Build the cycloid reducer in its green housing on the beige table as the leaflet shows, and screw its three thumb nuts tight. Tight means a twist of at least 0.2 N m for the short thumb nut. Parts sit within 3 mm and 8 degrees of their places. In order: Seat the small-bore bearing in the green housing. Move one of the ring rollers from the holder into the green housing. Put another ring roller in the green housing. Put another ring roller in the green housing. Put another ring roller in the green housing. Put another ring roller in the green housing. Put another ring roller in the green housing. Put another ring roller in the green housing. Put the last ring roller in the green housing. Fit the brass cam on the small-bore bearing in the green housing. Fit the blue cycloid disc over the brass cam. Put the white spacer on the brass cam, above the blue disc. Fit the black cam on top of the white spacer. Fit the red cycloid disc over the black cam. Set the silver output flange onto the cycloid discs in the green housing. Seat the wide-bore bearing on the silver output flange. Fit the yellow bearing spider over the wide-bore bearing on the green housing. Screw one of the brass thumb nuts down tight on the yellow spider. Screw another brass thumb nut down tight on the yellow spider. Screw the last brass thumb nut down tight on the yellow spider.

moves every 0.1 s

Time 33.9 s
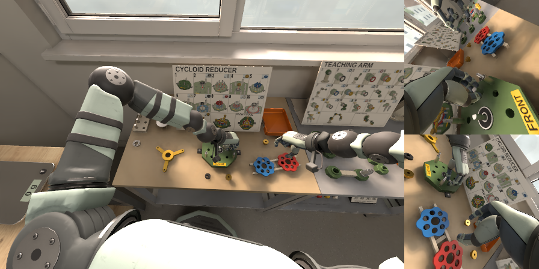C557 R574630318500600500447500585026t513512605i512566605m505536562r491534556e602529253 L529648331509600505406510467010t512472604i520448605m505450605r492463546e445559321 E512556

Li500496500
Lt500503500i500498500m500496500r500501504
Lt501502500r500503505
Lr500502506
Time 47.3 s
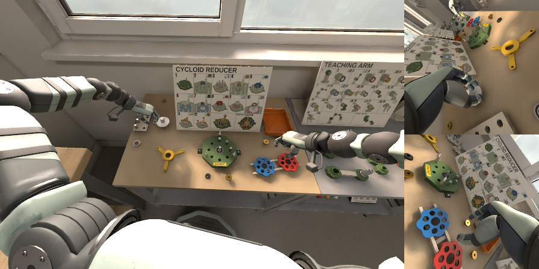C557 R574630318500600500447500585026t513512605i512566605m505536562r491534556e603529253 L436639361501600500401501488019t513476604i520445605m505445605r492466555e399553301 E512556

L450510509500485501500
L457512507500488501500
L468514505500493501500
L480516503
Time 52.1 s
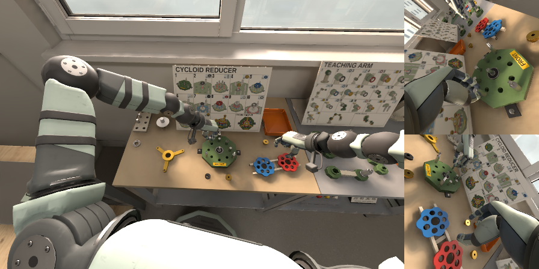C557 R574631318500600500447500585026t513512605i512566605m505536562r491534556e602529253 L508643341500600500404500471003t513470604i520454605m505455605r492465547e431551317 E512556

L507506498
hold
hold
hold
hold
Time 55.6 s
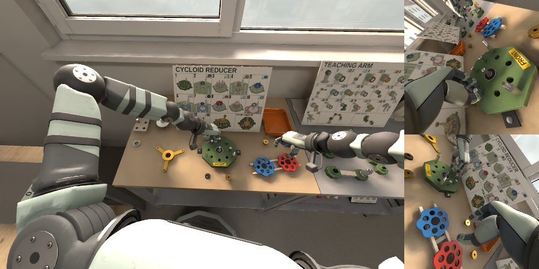C557 R574631318500600500447500585026t513512605i512566605m505536562r491534556e602529253 L509648341506600502405507471010t512474604i521451606m505451605r492465547e430556319 E512556

Lt500505500i499493500m500493500
Lt500501500i499497500m500497500r500501505
L500495499r500501505
L500487499
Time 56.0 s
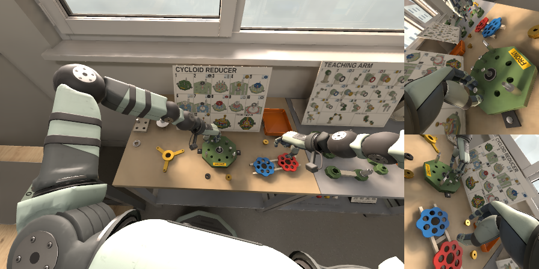C557 R574631318500600500447500585026t513512605i512566605m505536562r491534556e602529253 L510648340506600502405506471020t512477604i520445606m505445605r492466553e430556319 E512556

L494480502500499500500
L485476507500497500500
L474477514500494500500
L463481521499492501500e473493488
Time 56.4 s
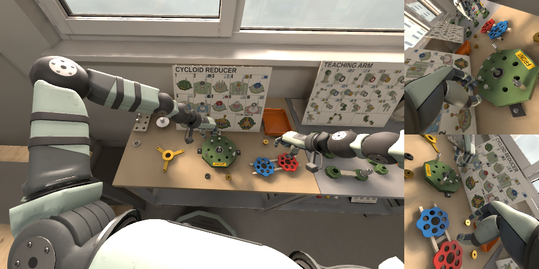C557 R574631318500600500447500585026t513512605i512566605m505536562r491534556e602529253 L504639344506600503406506467019t512477604i520445606m505445605r492467555e424550315 E512556

L457486525499491501500
L455490527500490501500
L454493528500490501500
L453495527499490501500
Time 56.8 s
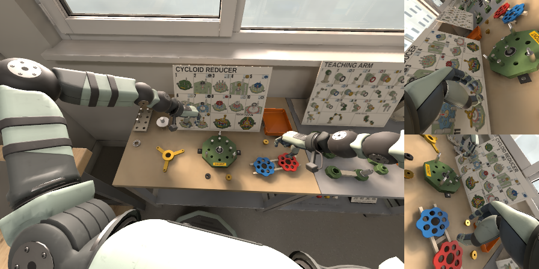C557 R574630318500600500447500585026t513512605i512566605m505536562r491534556e603529253 L486634355504600503411505454019t512477604i520445606m505445605r492467555e413548310 E512556

L453497527499491501500
L453498527500490501500
L454500526500490501500
L454501527500490501500e489509496
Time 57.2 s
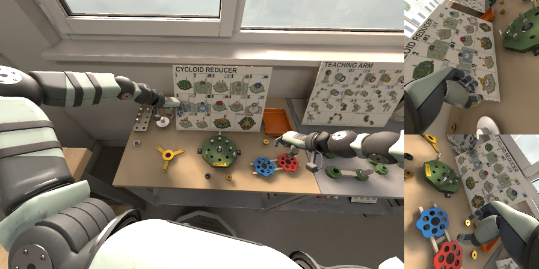C557 R574630318500600500447500585026t513512605i512566605m505536562r491534556e603529253 L466634367503600502419504442019t512477604i520445606m505445605r492467555e406549306 E512556

L454502528500490501500e492510498
L454504527499490501500e495511500
L454506527499490501500
L455507526500490501500
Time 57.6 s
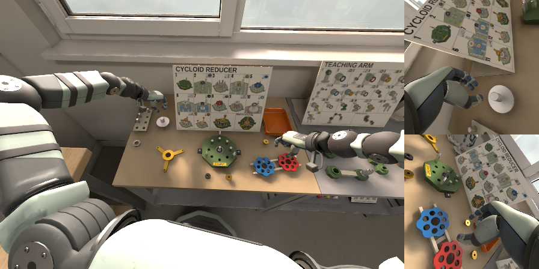C557 R574630318500600500447500585026t513512605i512566605m505536562r491534556e603529253 L447635379502600501428502431019t512477604i520445606m505445605r492467555e403554305 E512556

L456510525500491501500
L459514524500491501500
L467517520500493501500
L477519513500496500500
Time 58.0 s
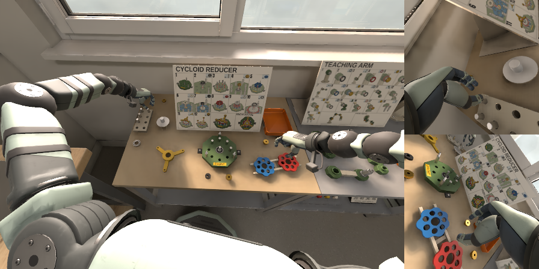C557 R574630318500600500447500585026t513512605i512566605m505536562r491534556e603529253 L430641390501600500437501422019t512477604i520445606m505445605r492467555e405560308 E512556

L487519507
L495519502
L500514499
hold
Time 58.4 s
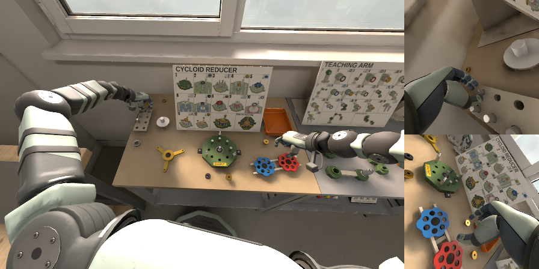C557 R574630318500600500447500585026t513512605i512566605m505536562r491534556e603529253 L426649392501600500438501421019t512477604i520445606m505445605r492467555e406567310 E512556

hold
L500499499
hold
hold
Lt500497500i500504500m500503500
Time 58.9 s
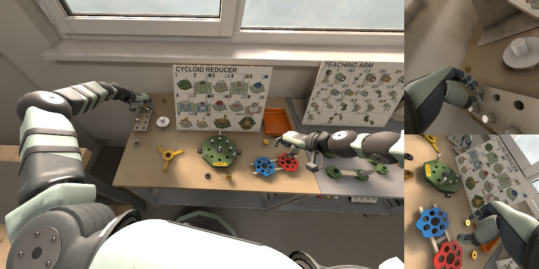C557 R574630318500600500447500585026t513512605i512566605m505536562r491534556e603529253 L426649392501600501438501421019t512477604i520445606m505445605r492467555e407567310 E512556

Lt500496500i500506500m500505500
Lt500496500i500506500
Lt500496500i500506500m500505500
Lt500496500i500506500m500505500
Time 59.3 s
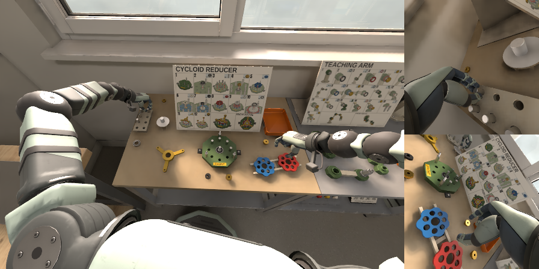C557 R574630318500600500447500585026t513512605i512566605m505536562r491534556e603529253 L426649392501600501438501421009t512473604i520452606m505451605r492467555e407567311 E512556

Lt500496500i500506500m500505500
Lt500501500i500501499m500505500
Lm500505500
Lt501494498i499505498m500501499
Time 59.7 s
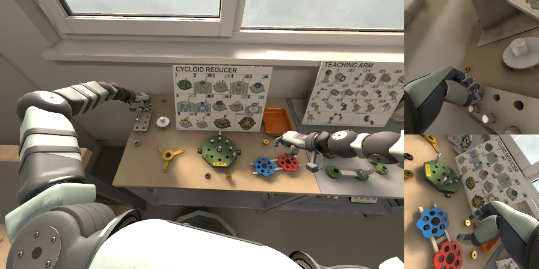C557 R574630318500600500447500585026t513512605i512566605m505536562r491534556e603529253 L426649392501600501438501421007t512474605i520453605m505456606r492467555e406567311 E512556

Lt501488497i499507499m500501499r500499498
Lm500500498r500500497
Lm500502498
L500494499t501492498m500504498r500500498
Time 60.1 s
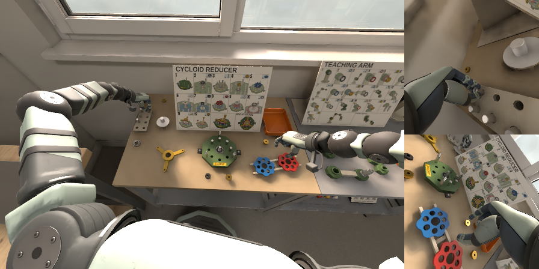C557 R574630318500600500447500585026t513512605i512566605m505536562r491534556e603529253 L426649392501600500438501421004t512470604i521454607m505454605r492466552e406567311 E512556

L500486499i498507497r500500498
L505478495t502492498r500500498
L514474489
L525475482r500500498
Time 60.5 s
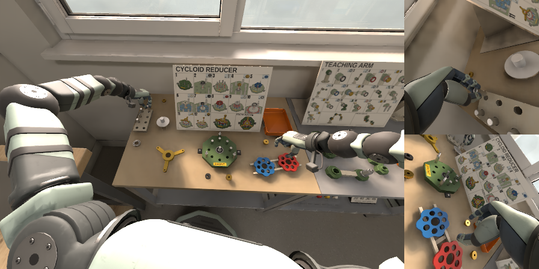C557 R574630318500600500447500585026t513512605i512566605m505536562r491534556e603529253 L430641389501600501438501421004t511471605i521455606m505454605r492466550e405561308 E512556

L535478476e493479490
L541482471t503489497r500499498e494481490
L544485469500501500500t503488496i498507498m500504498e497485493
L544489469
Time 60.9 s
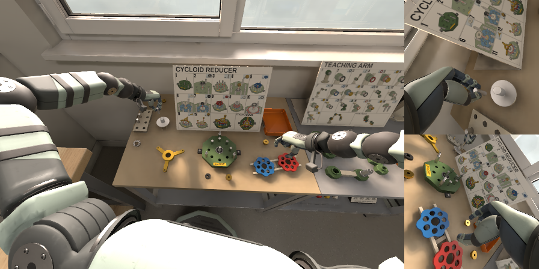C557 R574630318500600500447500585026t513512605i512566605m505536562r491534556e603529253 L447634377501600501438501422003t512470604i521455606m506454605r492465548e401553304 E512556

L544490469i497508497m499505497r500499499
L545492469499501500500
L545493469
L544494469
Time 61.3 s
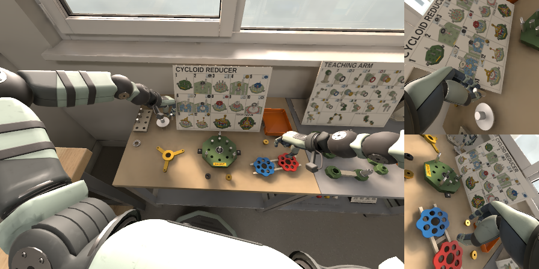C557 R574630318500600500447500585026t513512605i512566605m505536562r491534556e603529253 L466631364500600500437500422003t512470604i520454606m504455605r492465547e404547304 E512556

L544495469500501500500
L544496469e521493510
L545497469t503491497m501503499r500499499
L544499469t503492497i498508497
